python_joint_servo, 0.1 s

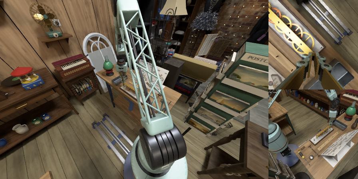R joints 30 47 101 0 32 -157, 717 -402 886, 0 0 -100, 80 60 0, 7. Torso joints 165. Base. Camera 35 149 1598, 48 -53 -70, -74 -67 0
arm.servo_j([0.529, 0.828, 1.757, -0.001, 0.558, -2.747])
arm.gripper.move(0.007)
torso.move(0.165)
base.move(0.000, 0.000, 0.000)

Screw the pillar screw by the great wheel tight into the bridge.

arm.servo_j([0.529, 0.828, 1.757, -0.001, 0.558, -2.530])
arm.gripper.move(0.000)
